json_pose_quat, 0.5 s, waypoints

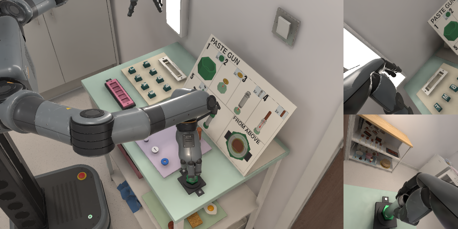R 540 -398 91, 2 -5 -100, -28 -96 4, 18, tips 15 29 123, 25 63 125, 6 63 124, -13 42 56. L 570 219 268, 0 0 -100, -100 0 0, 96, tips 17 13 122, 29 -106 123, 6 -107 125, -18 -107 121. Base. Camera 287 -934 1038, 21 61 -76, 95 -32 0
{"right": {"position": [0.540, -0.398, 0.091], "rotation": [0.022, 0.990, -0.141, 0.011], "gripper": 0.018, "thumb": [0.015, 0.029, 0.123], "index": [0.025, 0.063, 0.125], "middle": [0.006, 0.063, 0.124], "ring": [-0.013, 0.042, 0.056]}, "left": {"position": [0.570, 0.219, 0.268], "rotation": [0.001, 0.707, -0.707, 0.000], "gripper": 0.096, "thumb": [0.017, 0.013, 0.122], "index": [0.029, -0.106, 0.123], "middle": [0.006, -0.107, 0.125], "ring": [-0.018, -0.107, 0.121]}, "base": [0.000, 0.000, 0.000]}

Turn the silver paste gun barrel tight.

{"right": {"position": [0.538, -0.399, 0.090], "rotation": [0.027, 0.804, -0.594, 0.001], "gripper": 0.003, "thumb": [0.021, 0.060, 0.111], "index": [0.024, 0.047, 0.119], "middle": [0.006, 0.050, 0.118], "ring": [-0.013, 0.042, 0.057]}, "left": {"position": [0.571, 0.219, 0.268]}}
